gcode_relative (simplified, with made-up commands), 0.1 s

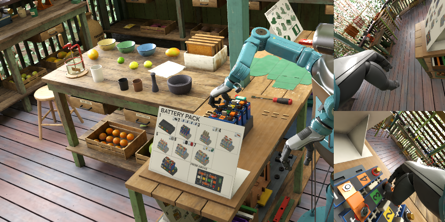R 550 -242 1031, 0 0 -100, 92 -40 0, 1, tips 18 34 106, 18 58 108, 7 43 72. L 449 431 1195, 0 0 -100, -100 -1 0, 43, tips 15 -18 125, 21 -76 126, 5 -76 126. Base. Camera 882 1382 2036, -4 -86 -51, -98 12 -12

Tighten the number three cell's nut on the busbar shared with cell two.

T1 G91 G1 X0.0 Y0.0 Z0.0 A0.0 B0.0 C-2.0 S0.0
T1 M100 (thumb) 0.0 1.6 -0.9
T1 M100 (index) -0.1 -1.7 -0.9
T1 M100 (middle) 0.0 0.0 -1.2
